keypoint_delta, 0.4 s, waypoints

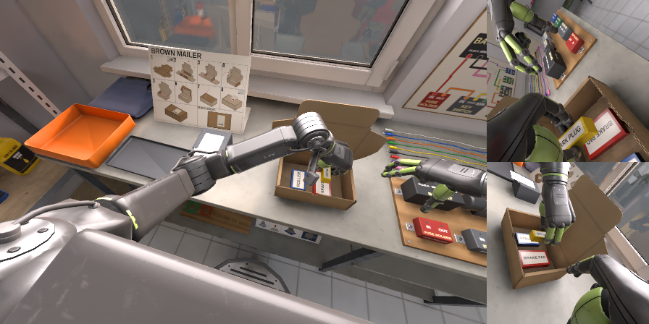R 420 436 223, -8 99 11, -51 -14 85, 96, tips 15 -12 123, 23 103 125, 6 106 125, -10 40 66, -21 39 59. L 260 485 319, 7 95 30, -98 0 21, 19, tips 15 -28 124, 23 -62 125, 7 -63 125, -10 -42 56, -22 -42 51. Base. Head 16 54. Camera 594, 0 81 58, 100 0 0

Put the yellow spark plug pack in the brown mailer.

R499500500501500500501500500t500500500i500502499m500500500r500500500l499500500 L512566499515501498486500504t502489498i500505499m500505498r500500500l501501501 B500500500
